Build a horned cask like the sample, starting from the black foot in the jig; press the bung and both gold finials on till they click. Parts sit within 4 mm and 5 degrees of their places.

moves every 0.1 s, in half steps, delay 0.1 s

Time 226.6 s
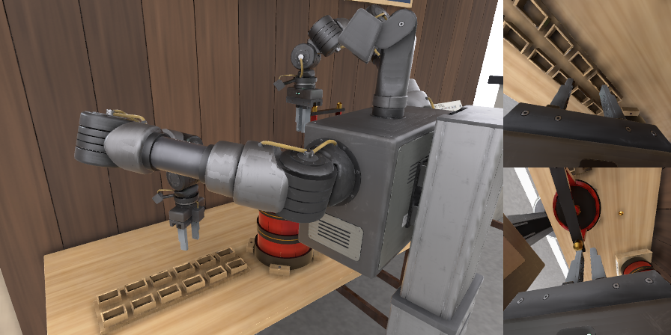C520 R539563486500600500445500584021e595486519 L456635443500600500537500593050e431543394

R445598585
R449596577
R452600572
R451606570e452564528
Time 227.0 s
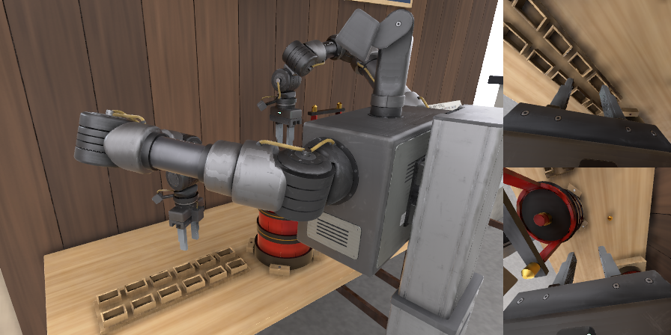C520 R528581503501600499445501584042e585497527 L456636443500600500537500593050e431543394

R454614567
R461618561
R466622551
R472626543
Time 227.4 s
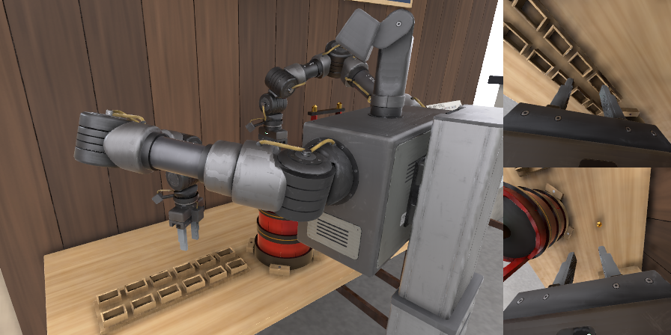C520 R519602516501600499445501584042e576511532 L456636443500600500537500593050e431543394

R475630535
R479632528
R485628519
R492618513e470576503
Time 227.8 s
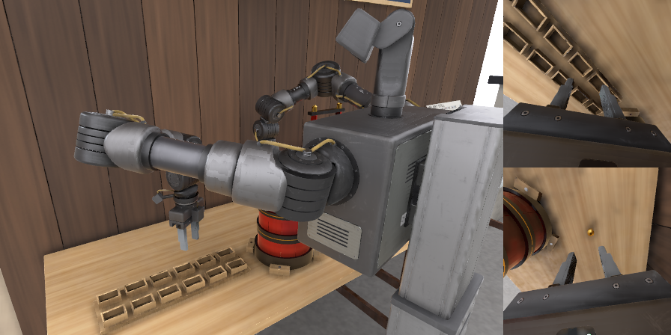C520 R514626523501600500445501583042e568528536 L456636443500600500537500593050e431543394

R495596506e477562501
R498568501
R499538498
hold
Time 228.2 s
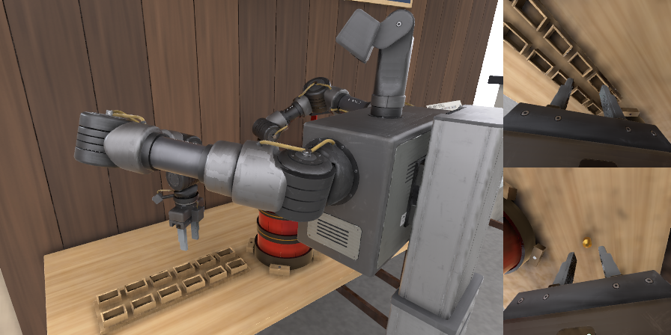C520 R513645525500600500445500584042e563541537 L456636443500600500537500593050e431543394

hold
hold
hold
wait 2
R500518500
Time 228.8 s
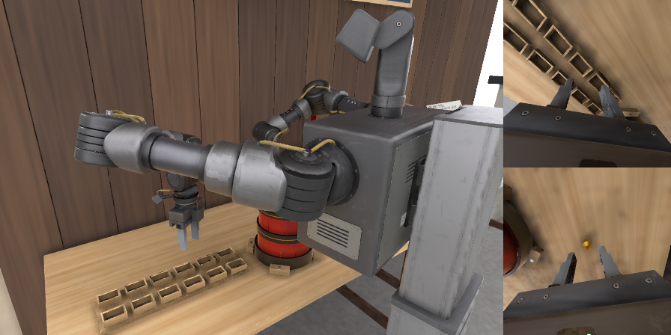C520 R513647525500600500445500584042e563542537 L456636443500600500537500593050e431543394

R500534500
R502550499
R501552502
R501548502
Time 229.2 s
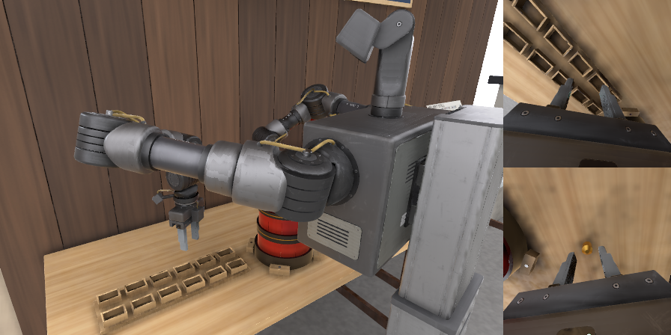C520 R513653525500600500445500584042e562546537 L456636443500600500537500593050e431543394

R500538500
R500522500
R500510500
hold
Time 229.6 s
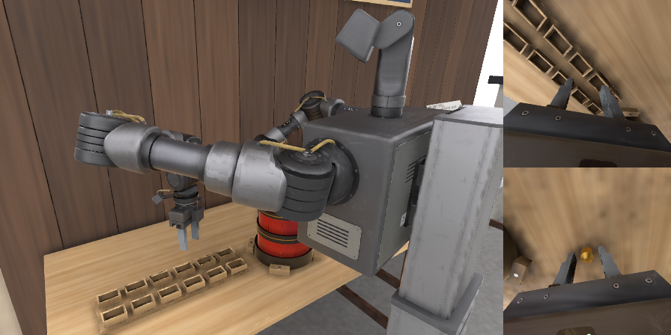C520 R513659525500600500445500584042e561552536 L456636443500600500537500593050e431543394

R502502499
R502502499500502500460
R500502500500502500460
R500502500500500500460
R500502500500500500463
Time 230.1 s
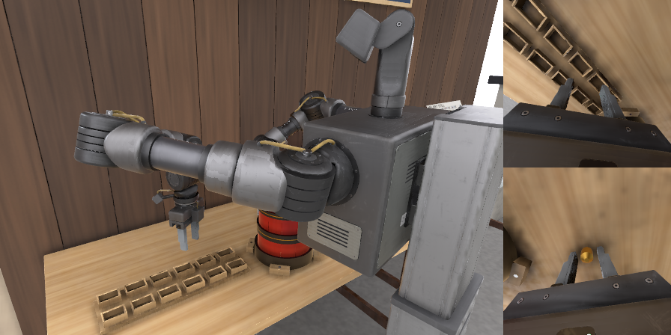C520 R513659525500600500446500584029e561552536 L456636443500600500537500593050e431543394

hold
hold
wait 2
R500476500
R501450497
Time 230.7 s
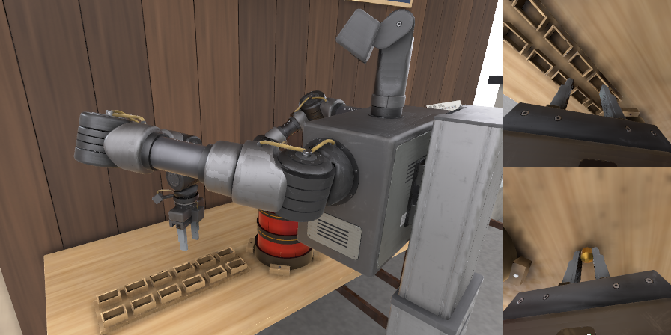C520 R513659525500600500446500584021e561552536 L456636443500600500537500593050e431543394

R501416496
R501396489
R499380484
R500378473e514406485
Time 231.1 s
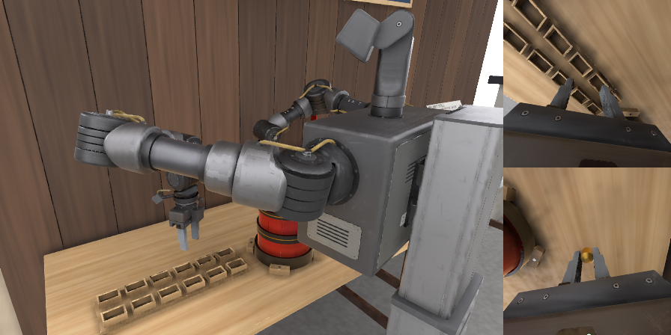C520 R513642524499600500446500584021e564542537 L456636443500600500537500593050e431543394

R501376462
R501380451
R501386443
R500390435
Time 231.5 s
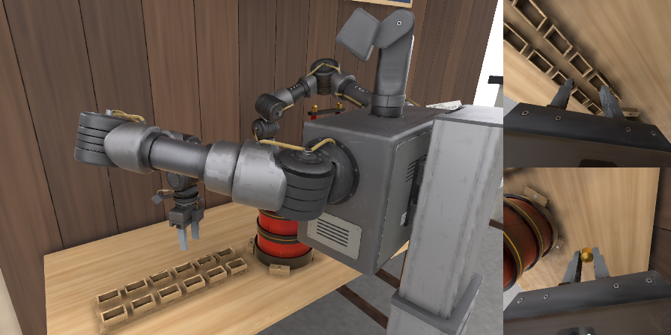C520 R514618516499600500446500584021e567524534 L456636443500600500537500593050e431543394

R501396424
R502400415
R503406409
R501412405
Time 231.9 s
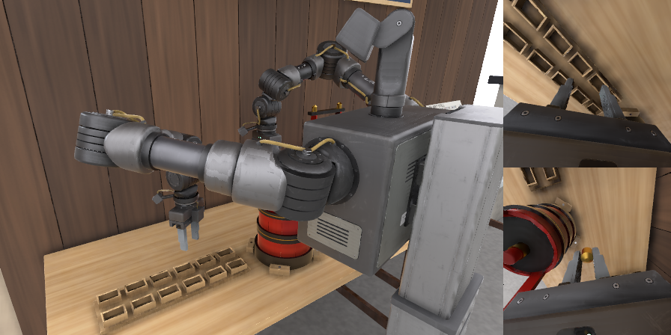C520 R514597501500600500446499584021e568510527 L456636443500600500537500593050e431543394

R503414403e493438439
R502416401e494438435
R502416401
R502416401
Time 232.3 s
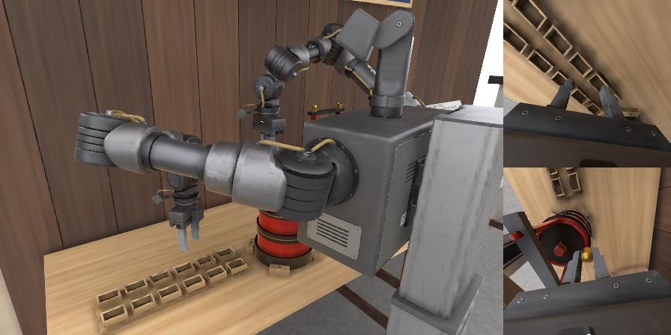C520 R515580482500600500446500584021e567498516 L456636443500600500537500593050e431543394

R502420407
R502428415
R501456437
R500484460
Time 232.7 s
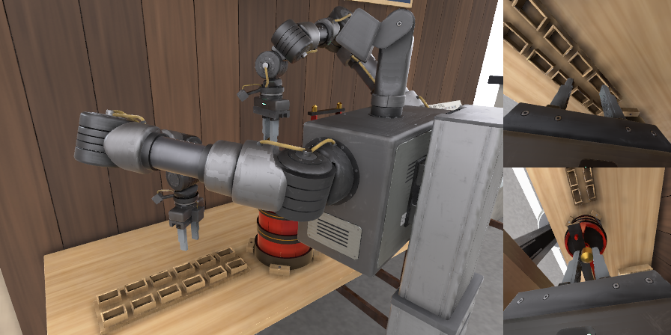C520 R515565465500600500446500584021e567488503 L456636443500600500537500593050e431543394

R499502484
hold
hold
hold
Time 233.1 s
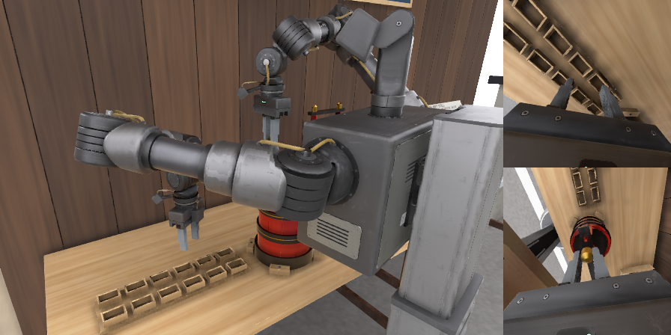C520 R515564461500600500446500584021e566486500 L456636444500600500537500593050e431543394

hold
hold
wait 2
R494512495
R487522492
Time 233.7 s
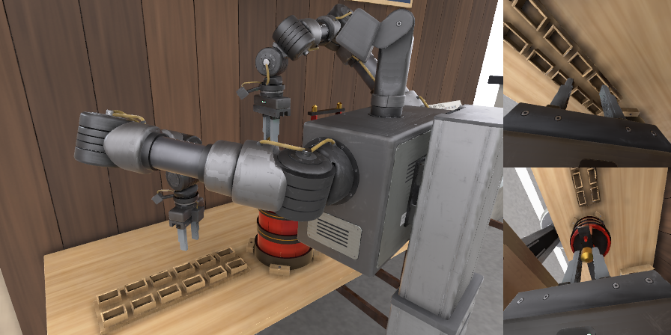C520 R515564461500600500446500584021e566487500 L456636443500600500537500593050e431543394

R484528490
R487526493
R495524497
R500522500
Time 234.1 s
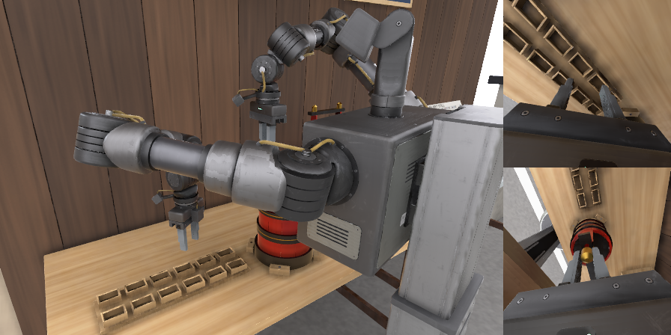C520 R512569460500600500446500584021e562489499 L456636443500600500537500593050e431543394

R502522499
R500520500
R500520500
R500520500
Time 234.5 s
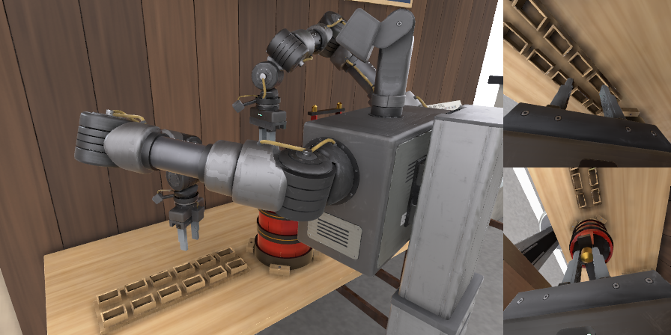C520 R512573460500600500446500584021e560491500 L456636443500600500537500593050e431543394

hold
R500506500
hold
hold
R500502500500500500511
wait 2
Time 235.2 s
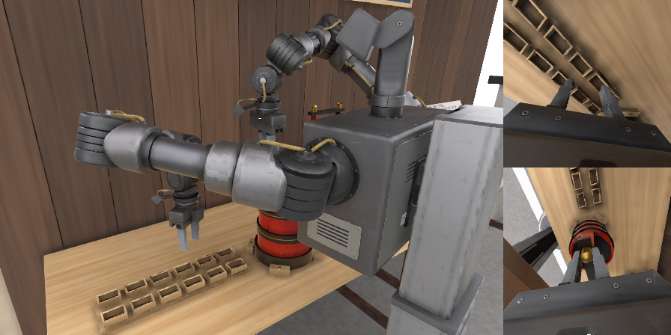C520 R512575460500600500446500584021e559493501 L456636443500600500537500593050e431543394

hold
hold
hold
hold
hold
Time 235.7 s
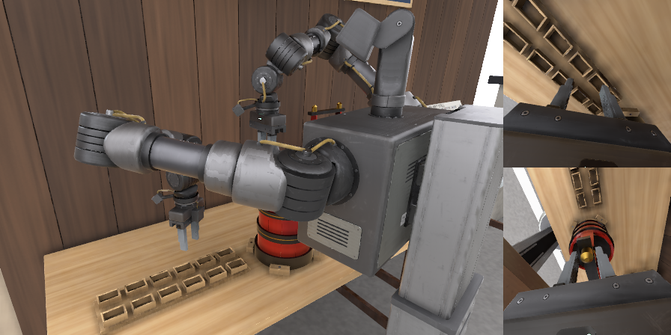C520 R512575460500600500446500584032e559493501 L456636443500600500537500593050e431543394

R500494500
R500482500
R500470500
R502468499
R502476499
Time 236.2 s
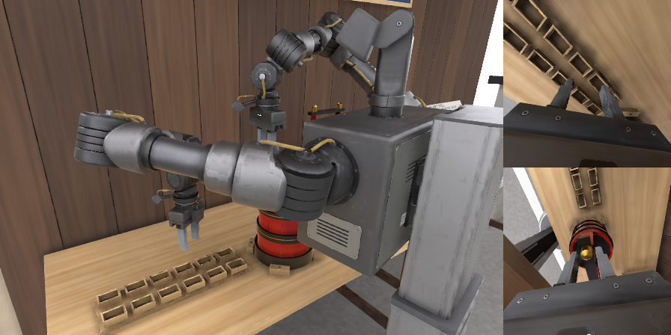C520 R512572460500600500446500584032e560491500 L456636443500600500537500593050e431543394

hold
R500498500
hold
R500502500500500500468
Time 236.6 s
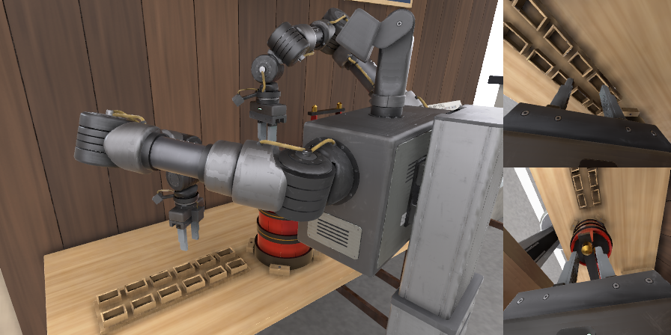C520 R512568460500600500446500584032e562489499 L456636443500600500537500593050e431543394

hold
hold
hold
hold
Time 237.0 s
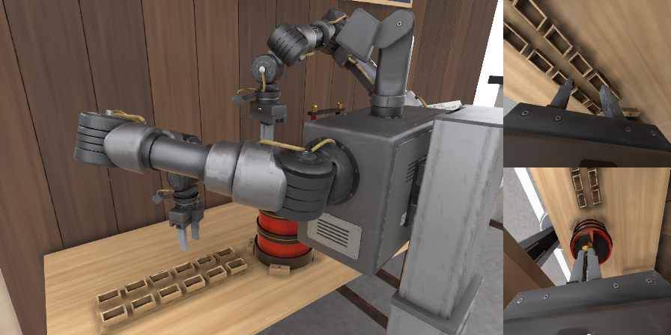C520 R512568460500600500446500584000e562489499 L456636443500600500537500593050e431543394

hold
R500506500
R500512500
R500518500
R501520502
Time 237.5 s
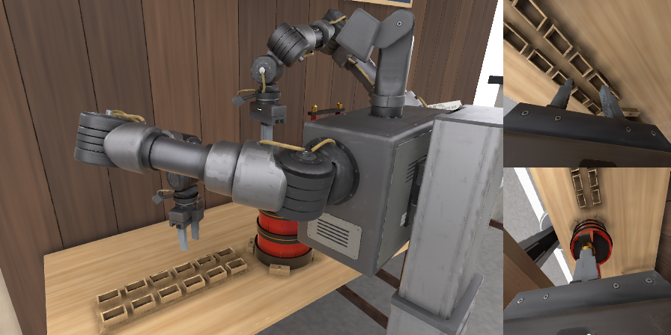C520 R512569460500600500446500584000e561490499 L456636443500600500537500593050e431543394

R501518502
R501524502
R499530503
R499534504
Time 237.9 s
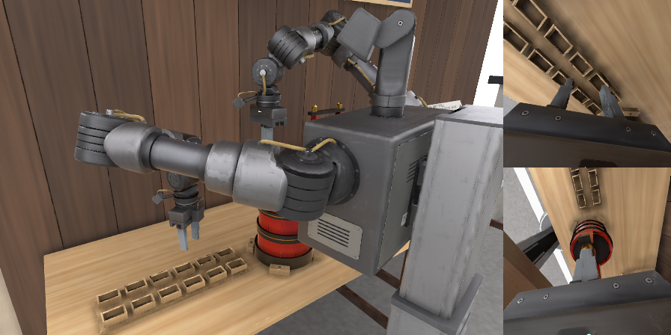C520 R512570460499600500446500584000e561490500 L456636443500600500537500593050e431543394

R499536504
hold
hold
R499512503
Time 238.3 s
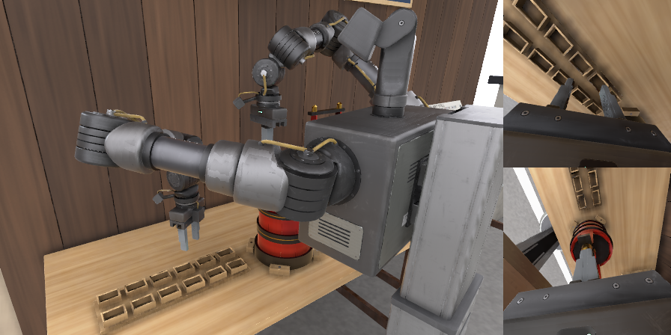C520 R512571459499600500446500584000e561491501 L457636443500600500537500593050e431543394

R505486503
R530460509e540470500
R564438517500500500540
R600438529500500500540
